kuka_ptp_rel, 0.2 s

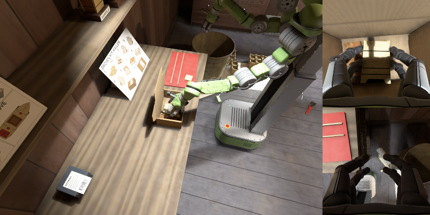R joints 8 -28 96 52 47 -125 127, 539 -246 150, 34 0 -94, 0 -100 0, 32, tips 18 -24 146, 18 24 147, -18 24 146, -18 -24 147. L joints 33 12 54 35 44 -94 84, 630 468 44, 47 -2 -88, -3 -100 1, 63, tips 19 40 147, 18 -39 147, -18 -41 147, -18 42 147. Torso joints 683. Base. Camera 486 1098 996, 17 -54 -83, -96 -27 -3

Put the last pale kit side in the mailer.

L: PTP_REL {A1 0.00, A2 0.05, A3 -0.04, A4 -0.04, A5 -0.01, A6 0.02, A7 -0.01}
L: GRIP(87.6)
L: SET_thumb({thumb_x 0.0, thumb_y 6.0, thumb_z 0.1})
L: SET_index({index_x 0.0, index_y -6.3, index_z 0.1})
L: SET_middle({middle_x 0.0, middle_y -8.7, middle_z 3.4})
L: SET_ring({ring_x 0.0, ring_y 8.1, ring_z 3.4})
